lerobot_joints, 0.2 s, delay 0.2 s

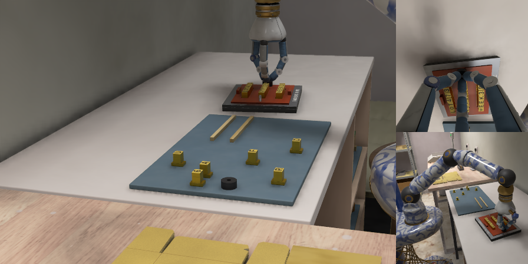R joints 6 50 -52 74 39 74 152, 513 -318 47, 0 0 -100, -86 50 0, 6, tips 0 -11 147, 10 6 146, -9 6 147. Torso joints 462. Base. Camera 165 1185 395, 32 -90 -31, -94 -33 -3
{"j1.pos": 6.2, "j2.pos": 50.2, "j3.pos": -52.3, "j4.pos": 74.3, "j5.pos": 39.4, "j6.pos": 73.8, "j7.pos": 151.5, "grip.pos": 4, "thumb_x.pos": 0.0, "thumb_y.pos": -11.2, "thumb_z.pos": 146.5, "index_x.pos": 9.6, "index_y.pos": 5.8, "index_z.pos": 146.5, "middle_x.pos": -9.3, "middle_y.pos": 5.6, "middle_z.pos": 146.5, "t1.pos": 462.2, "forward.pos": 0.0, "left.pos": 0.0, "turn_left.pos": 0.0}

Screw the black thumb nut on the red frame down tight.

{"j1.pos": 6.7, "j2.pos": 49.7, "j3.pos": -50.9, "j4.pos": 74.6, "j5.pos": 38.2, "j6.pos": 73.0, "j7.pos": 145.1, "grip.pos": 8, "thumb_x.pos": 0.0, "thumb_y.pos": -13.5, "thumb_z.pos": 147.4, "index_x.pos": 12.5, "index_y.pos": 6.8, "index_z.pos": 147.7, "middle_x.pos": -11.4, "middle_y.pos": 6.3, "middle_z.pos": 148.3, "t1.pos": 461.7, "forward.pos": 0.0, "left.pos": 0.0, "turn_left.pos": 0.0}
